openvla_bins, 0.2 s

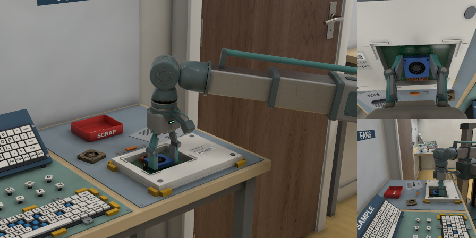R -38 102 1480, -2 93 36, -75 22 -62, 54. Base. Camera 653, 2 -93 -36

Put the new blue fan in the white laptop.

127 131 129 128 128 128 119 128 128 128
